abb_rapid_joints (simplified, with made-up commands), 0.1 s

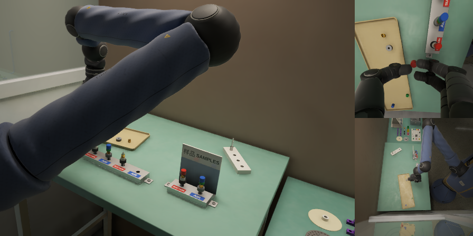R joints -8 121 24 123 -82 32 1, 534 -497 87, 2 0 -100, -69 73 -1, 6, tips 0 -16 159, 15 14 161, -15 11 159. Torso joints 433. Base. Camera -394 -479 501, 88 -30 -37, -28 -95 9
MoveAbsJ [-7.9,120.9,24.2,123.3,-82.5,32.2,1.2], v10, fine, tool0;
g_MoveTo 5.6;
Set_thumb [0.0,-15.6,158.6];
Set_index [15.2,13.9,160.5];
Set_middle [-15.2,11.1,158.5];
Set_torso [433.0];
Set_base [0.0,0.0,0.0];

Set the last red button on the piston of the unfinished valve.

MoveAbsJ [-0.9,120.7,18.4,125.6,-83.7,33.8,-0.4], v300, fine, tool0;
g_MoveTo 0.0;
Set_thumb [0.0,-12.8,157.1];
Set_index [15.2,10.0,159.0];
Set_middle [-15.2,11.0,158.6];
Set_base [0.1,0.0,0.0];
